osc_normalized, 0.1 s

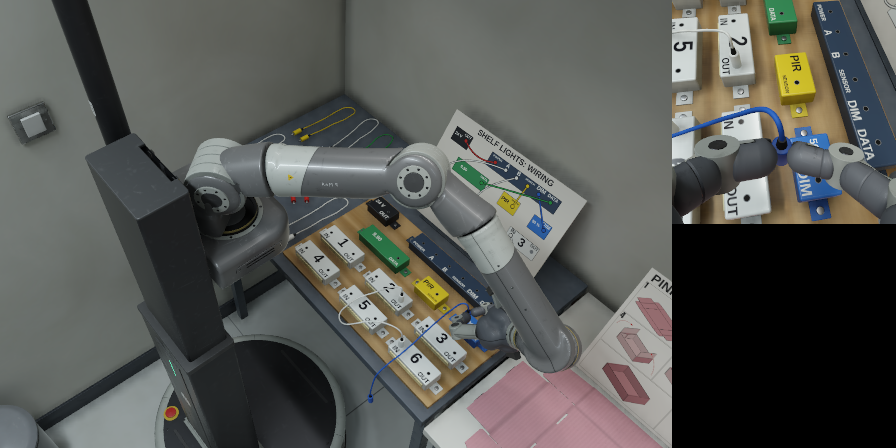R 386 -420 973, 16 74 -66, 98 -21 0, 6, tips 0 -17 159, 30 99 175, 0 12 161, -30 95 177. Base. Camera -326 -817 2187, 41 50 -76, 77 -64 0

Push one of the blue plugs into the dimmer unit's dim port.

[0.068, -0.020, -0.023, 0.027, 0.001, -0.011, 1.00, 0.000, 0.000, 0.000, 0.000, 0.000, 0.000, 0.000, 0.000, 0.000, 0.000, 0.000, 0.000, 0.000, 0.000, 0.000]
